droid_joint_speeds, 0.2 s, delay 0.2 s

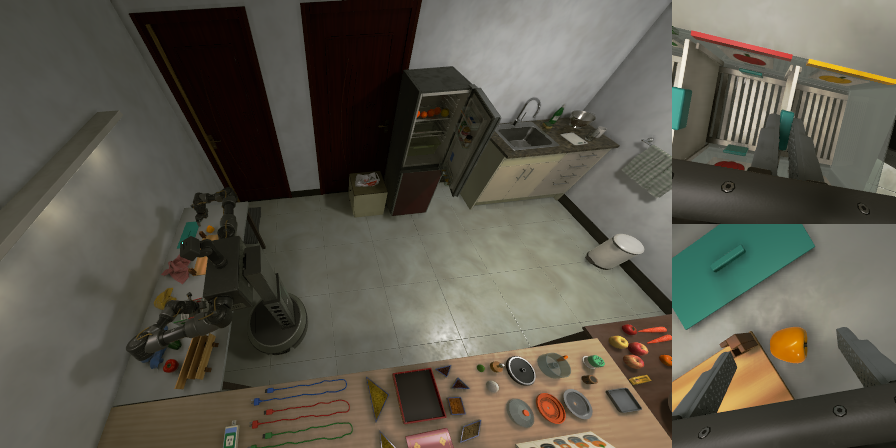R joints 106 93 -112 91 -64 -9 -69, 410 -712 158, 34 -16 -93, -43 -90 0, 100. L joints 89 13 -114 127 -52 -23 -71, 351 24 88, 2 -34 -94, -100 -6 0, 10. Torso joints 769. Base. Camera -473 749 1702, -11 -60 -79, -98 21 -3

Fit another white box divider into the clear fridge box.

[0.00, 0.01, 0.00, 0.01, 0.00, 0.00, 0.00, 0.09, 0.02, -0.01, 0.00, 0.02, -0.02, 0.00, 0.03, 0.80, 0.000, 0.000, 0.000, 0.00]
